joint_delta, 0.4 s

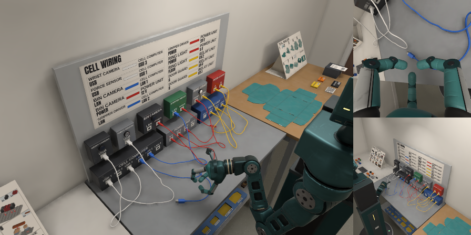R joints 106 7 141 56 -83 153, 142 -387 105, 41 -48 -78, -51 59 -63, 24, tips 0 -20 136, 17 10 137, -17 10 137. Torso joints 535. Base. Camera 687 14 976, -57 -55 -61, -70 71 1

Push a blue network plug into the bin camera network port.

R445440394538593355501t500500500i500500500m500500500 B500500500
